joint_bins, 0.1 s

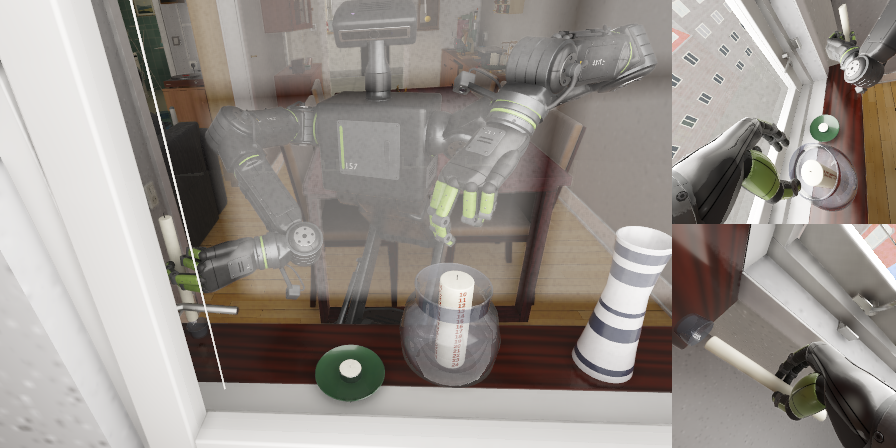R joints 105 -1 -129 77 -139 110 -144, 590 -164 160, 6 -100 0, 100 6 0, 15, tips 15 31 124, 23 61 126, 5 61 125, -10 43 56, -22 42 51. L joints -22 126 36 97 126 -57 -4, 481 292 265, -1 0 -100, -87 50 1, 51, tips 15 -14 125, 24 -80 126, 7 -80 126, -10 -40 66, -21 -39 59. Torso joints 327. Camera 984 358 544, -78 -41 -48, -43 90 -7

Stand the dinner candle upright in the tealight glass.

127 128 128 127 128 128 128 2 127 127 129 128 127 127 128 128 128 128 128 128 128 128 128 128 128 128 128 128 128 128 134 128 128 128 128 128 128 128 128 128 128 128 128 128 128 128 128
